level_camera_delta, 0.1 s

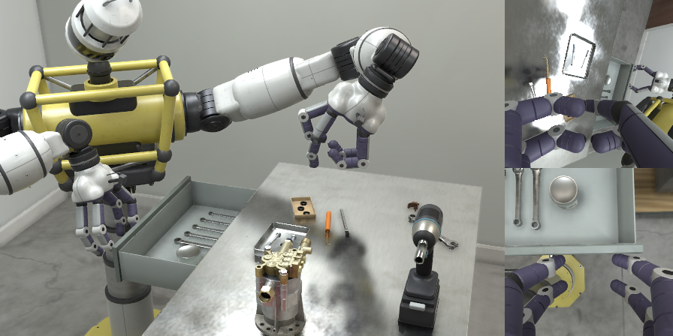R -428 970 1658, 27 96 -10, -35 0 -94, 92, tips 29 -59 235, 29 59 235, -29 58 234, -29 -58 234. L 149 690 1556, -55 83 6, -83 -56 9, 0, tips 0 0 235, 29 -18 173, -29 -18 173, -29 18 173. Camera 1045, -1 41 91, 100 3 0

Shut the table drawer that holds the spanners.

R543502483497500491499t500500500i500500500m500500500r500500500 L501500500500500500500t500500500i500500500m500500500r500500500
